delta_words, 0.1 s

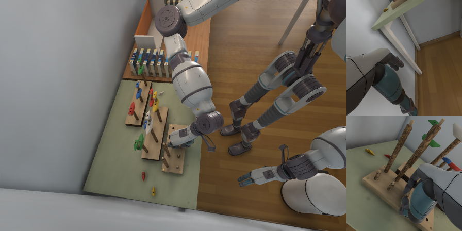R -31 830 256, -7 100 -1, -100 -7 -4, 0, tips 24 42 133, 27 69 135, 9 55 83. L 348 975 123, 0 100 0, 96 0 27, 119, tips 21 14 152, 30 -130 154, 6 -130 154. Base. Camera 1627, -7 89 46, 100 8 0

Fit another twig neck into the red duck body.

R up 22 open 1t501505498i501495498m500500497 L right 0t500500500i500500500m500500500 B500500500
